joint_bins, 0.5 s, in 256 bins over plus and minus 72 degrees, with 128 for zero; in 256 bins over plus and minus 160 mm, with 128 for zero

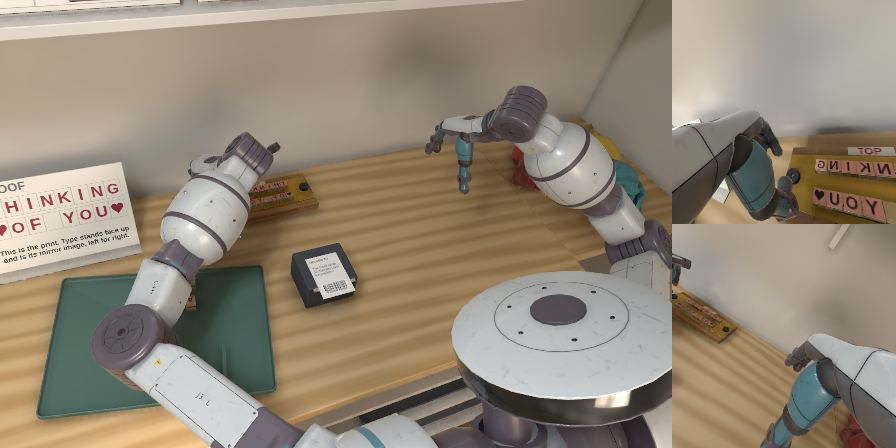R joints 107 55 -40 117 -116 101 -135, 720 -282 245, 0 0 -100, 100 0 0, 119, tips 21 -14 152, 30 130 154, 6 130 155. L joints 112 34 -68 84 36 -93 75, 953 218 63, 6 3 -100, -82 -57 -7, 22, tips 24 -28 133, 25 -87 135, 8 -54 93. Torso joints 277. Base. Camera -13 418 1018, 60 -35 -72, -39 -91 12

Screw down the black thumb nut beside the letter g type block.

128 128 128 128 128 128 128 255 128 128 128 128 128 128 128 128 128 128 128 128 127 128 128 129 43 128 128 129 128 127 129 128 128 129 128 128 128 128
